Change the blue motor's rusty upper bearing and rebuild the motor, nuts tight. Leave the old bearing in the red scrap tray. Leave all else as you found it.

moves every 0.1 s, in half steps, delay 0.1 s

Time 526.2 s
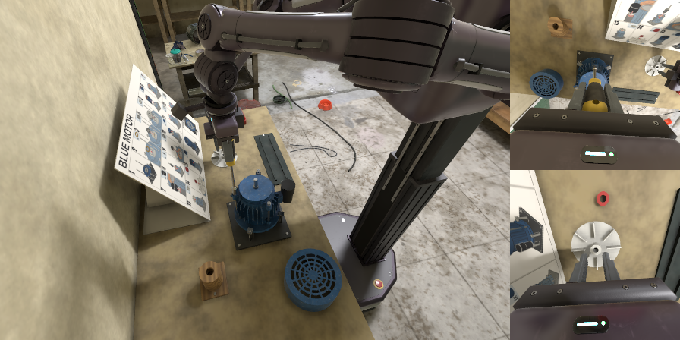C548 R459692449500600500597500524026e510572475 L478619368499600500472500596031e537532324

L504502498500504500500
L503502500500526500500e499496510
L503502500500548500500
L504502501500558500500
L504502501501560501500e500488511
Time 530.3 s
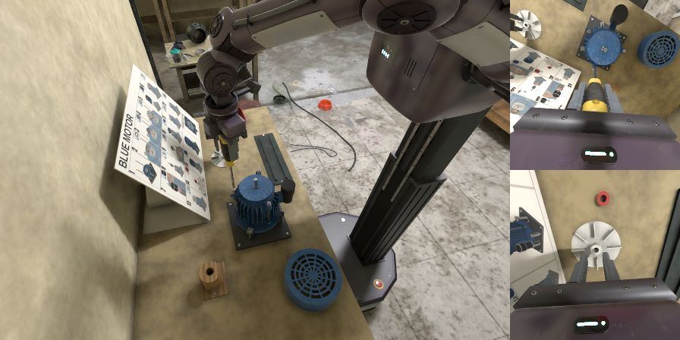C548 R459692449500600500597500524026e510572475 L480619369502600501557500418031e540519331

L505498494499558499500e496506507
L504498496499560499500
L504498496497560500500e497502511
L506498497499558501500
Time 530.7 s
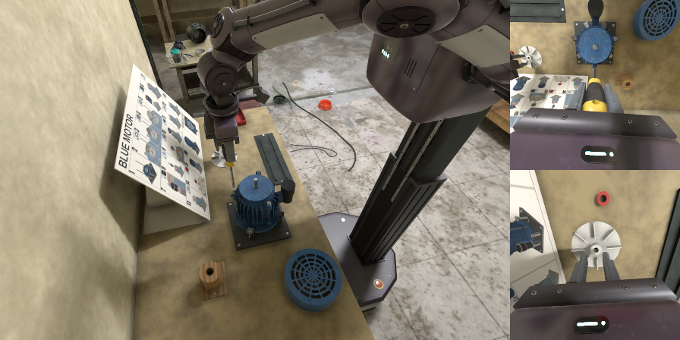C548 R459692449500600500597500524026e510572475 L480619368502600500511500401031e540518331

L504498496500544500500
L504498496500530500500e495508506
L504498498497522500500
L504498498499520499500
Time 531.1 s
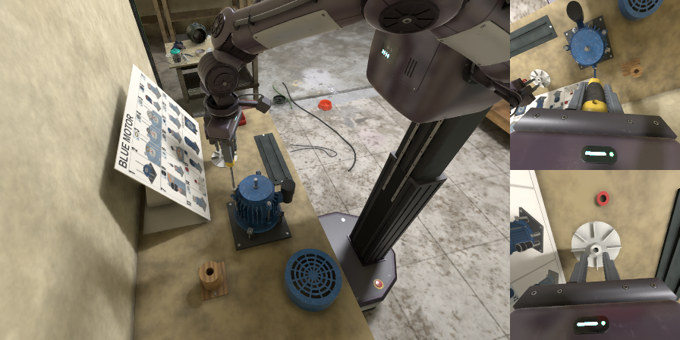C548 R459692449500600500597500524026e510572475 L480619368501600500478500402031e541518330

L504498496500520500500
L506498497500522500500
L504498498500522500500
L504498498499522499500e496508507
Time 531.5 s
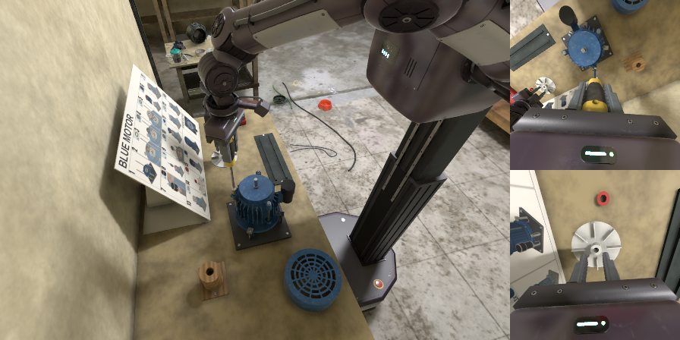C548 R459692449500600500597500524026e510572475 L480619368501600499464500407031e541518331

L504498498500520500500
L503498497500520500500e494512500
L503498497500522500500
L503498497500524500500
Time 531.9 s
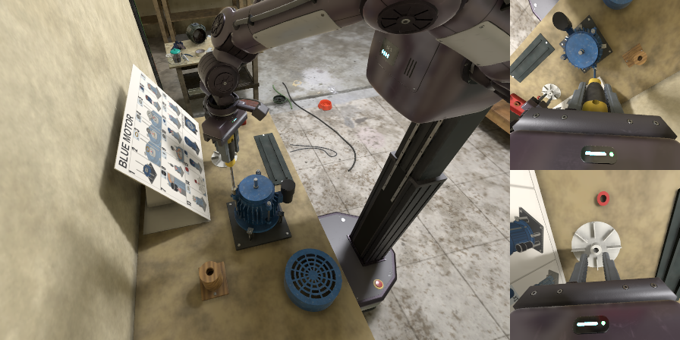C548 R459692449500600500597500524026e510572475 L480619368501600499451499413031e540518331

L503498497500536500500e497504506
L503498497500552500500
L501498496500560500500e496508504
L503498497500558500500
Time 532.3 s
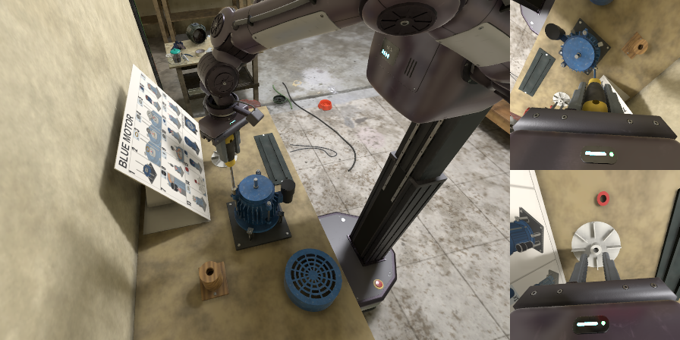C548 R459692449500600500597500524026e510572475 L480619368501600499429500429031e541518331

L503498497500544500500
L504498498500498500500
hold
L504498498500498500500
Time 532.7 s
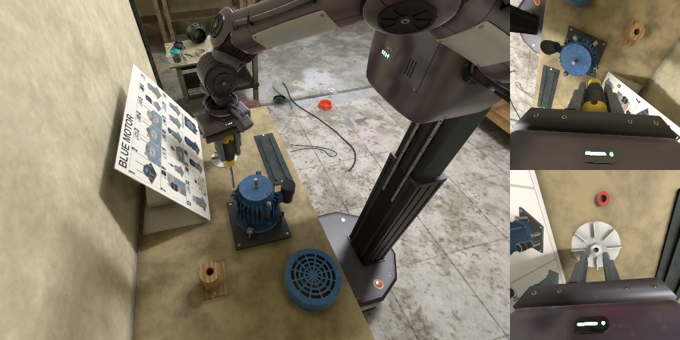C548 R459692449500600500597500524026e510572475 L480619367501600499416500445032e540519331

hold
hold
L503498497501510501500
L503500497501518501500
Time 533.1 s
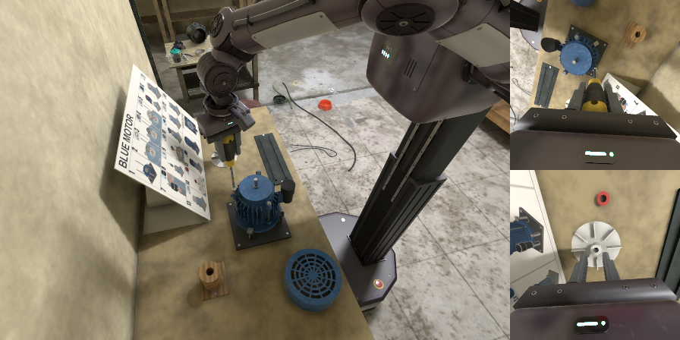C548 R459692449500600500597500524026e510572475 L480619367501600498417500445032e540519331

L503500497501520501500
L503500497500518500500
L503500497500518500500e496508504
hold
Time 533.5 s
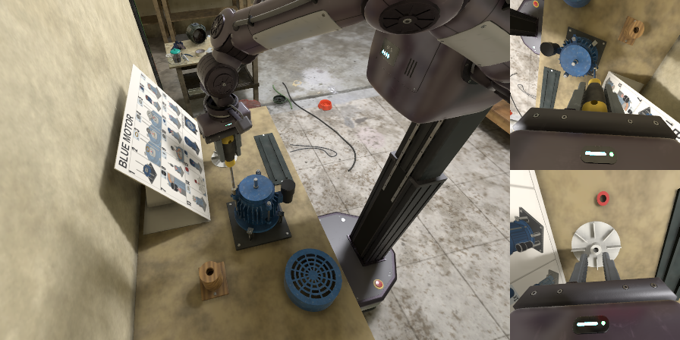C548 R459692449500600500597500524026e510572475 L479619367501600499412500453033e541518331

hold
hold
L506498500499492501500
L504496501499478501500
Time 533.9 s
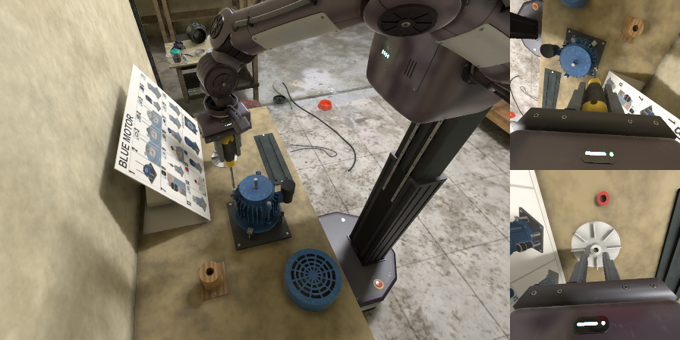C548 R459692449500600500597500524026e510572475 L479619367501600499411500455033e541519331

L504486501500482500500
L506476500500484500500
L509478503501452501500
L513486507500412500500
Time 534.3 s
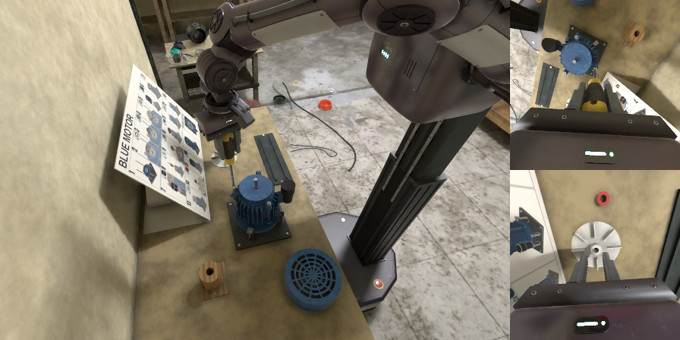C548 R459692449500600500597500524026e510572475 L480618368501600498416500446033e541518330

L519494512500396500500
L522498521500394500500
L526500528500392500500
L529498530500392500500e492514506
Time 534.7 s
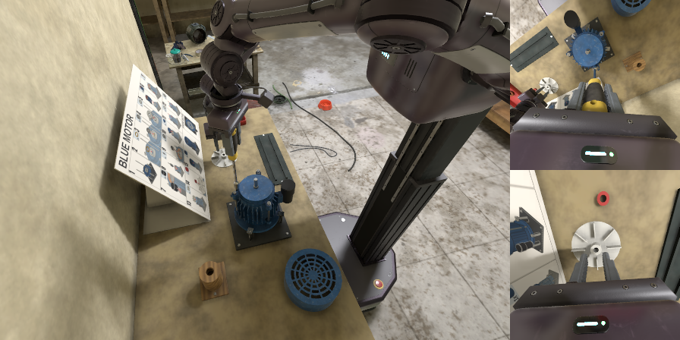C548 R459692449500600500597500524026e510572475 L482615370501600499465500406033e539523327

L532498533500392500500e495508509
L532498536500392500500e495506511
L532500536500390500500e498500514
L529498536500392500500e498498514
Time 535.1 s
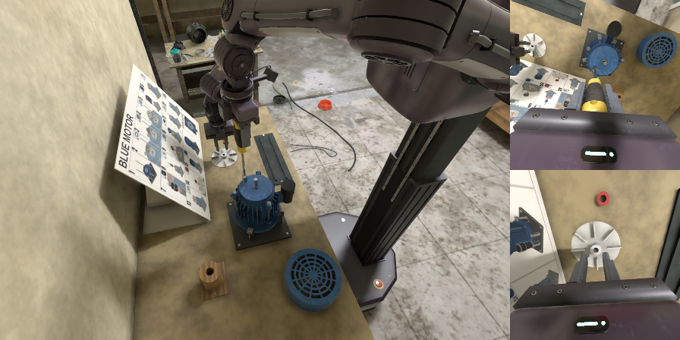C548 R459692449500600500597500524026e510572475 L488616378502600500554499416033e538525327

L526498533500392500500e498500514
L525498529500392500500e498500514
L522498523500392500500e496504510
L518498519500390500500e496504510
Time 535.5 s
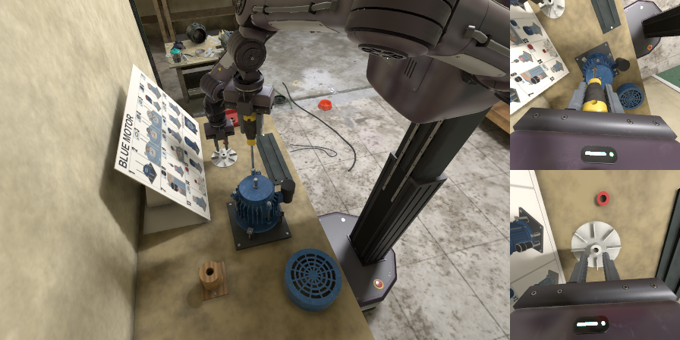C548 R459692449500600500597500524026e510572475 L494616386501600501598499482033e538524329

L513498512501390499500e497502509
L509498505500392500500e499500507
L506498500500392500500e500498506
L503498497500392500500e497506503
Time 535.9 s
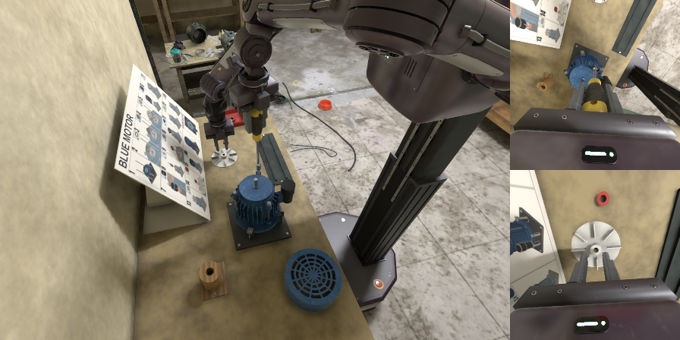C548 R459692449500600500597500524026e510572475 L496616389500600502585499552033e538524330

L500502494500392500500
L501506493500398500500e490526496
L503510494500436500500
L504512498501486501500
